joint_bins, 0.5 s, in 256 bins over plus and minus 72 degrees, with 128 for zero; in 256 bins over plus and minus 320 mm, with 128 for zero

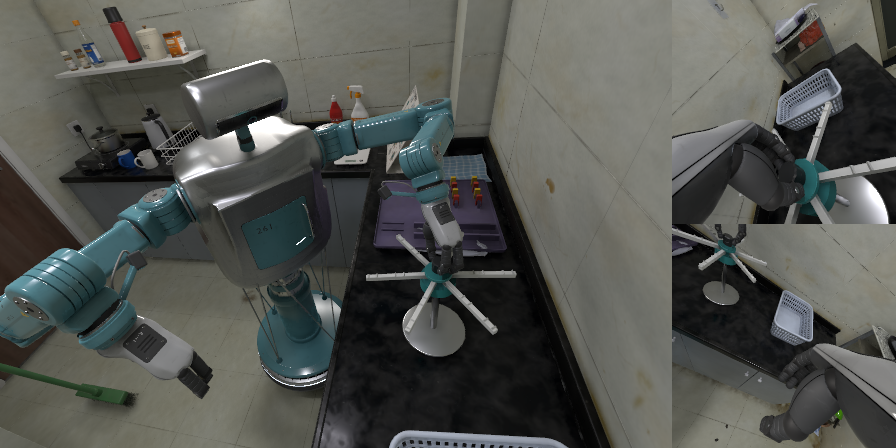R joints 101 61 -59 102 93 -97 13, 490 -309 312, -24 -9 -97, 84 47 -26, 52, tips 15 14 124, 21 80 125, 4 80 125. L joints 115 52 -92 111 73 -70 50, 559 197 259, 0 0 -100, -97 23 0, 26, tips 16 -24 125, 25 -65 126, 6 -66 125. Torso joints 225. Base. Camera 856 -187 766, -69 36 -62, 56 82 -14

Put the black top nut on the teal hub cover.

128 128 128 128 128 128 128 138 128 128 128 128 128 128 128 128 128 136 94 115 111 128 71 234 107 128 130 128 128 125 128 128 124 128 128 128 128 128
